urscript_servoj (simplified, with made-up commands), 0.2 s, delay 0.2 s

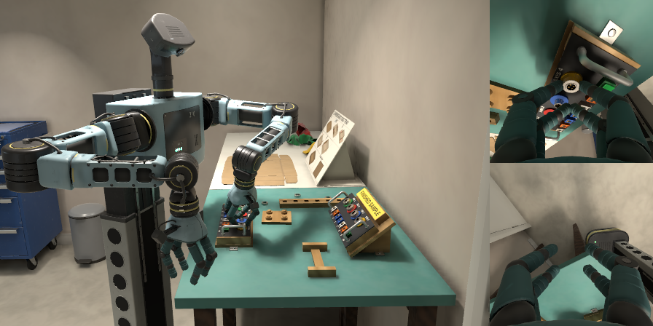R joints 104 93 -108 122 87 -87 -145, 364 -390 111, 0 0 -100, -99 11 0, 38, tips 18 -27 131, 19 27 131, -19 26 131, -19 -26 131. L joints 87 14 -104 109 -82 88 -36, 284 20 56, -25 20 -95, -65 -76 0, 19, tips 19 17 130, 19 -18 131, -19 -7 127, -19 5 127. Torso joints 720. Base. Camera 819 -1060 561, -41 87 -26, 91 42 -3
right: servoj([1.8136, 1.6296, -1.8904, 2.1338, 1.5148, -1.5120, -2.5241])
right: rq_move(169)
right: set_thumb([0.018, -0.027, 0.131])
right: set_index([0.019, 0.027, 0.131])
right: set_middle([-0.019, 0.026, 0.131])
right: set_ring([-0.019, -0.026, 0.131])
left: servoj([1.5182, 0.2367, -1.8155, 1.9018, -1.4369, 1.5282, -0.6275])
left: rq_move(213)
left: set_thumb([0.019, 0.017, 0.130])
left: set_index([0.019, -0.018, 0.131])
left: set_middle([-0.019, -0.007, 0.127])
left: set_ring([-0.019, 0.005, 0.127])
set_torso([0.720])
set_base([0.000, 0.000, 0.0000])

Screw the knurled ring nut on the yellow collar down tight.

right: servoj([1.8138, 1.6279, -1.8904, 2.1320, 1.5162, -1.5117, -2.5243])
right: set_index([0.019, 0.028, 0.131])
right: set_middle([-0.019, 0.027, 0.131])
left: servoj([1.5944, 0.1165, -1.8877, 1.9836, -1.6401, 1.6045, -1.4356])
left: rq_move(246)
left: set_thumb([0.019, 0.007, 0.127])
left: set_index([0.019, 0.000, 0.124])
left: set_middle([-0.019, -0.004, 0.126])
left: set_ring([-0.019, 0.002, 0.125])
set_base([0.000, 0.000, -0.0003])
